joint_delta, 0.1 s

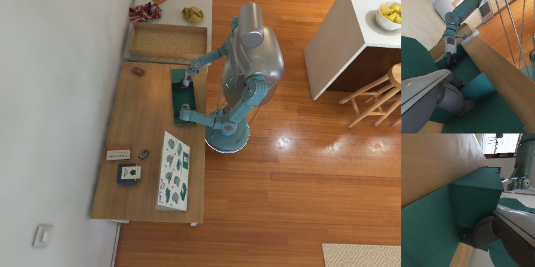R joints -1 19 -21 99 46 -34 -98, 452 -138 24, 76 -5 -65, 7 100 0, 0, tips 14 39 124, 22 51 125, 5 53 125. L joints 22 13 -21 84 53 -85 -64, 401 106 23, -10 -1 -100, -8 100 0, 0, tips 13 -39 124, 19 -51 124, 4 -53 126. Torso joints 373. Base. Camera 499 929 1544, -10 -40 -91, -99 12 6

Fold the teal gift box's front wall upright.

R502505490482517523477500t505528487i496481491m500491495 L502500500499499501499500t500501500i500499500m499499500 B500500500
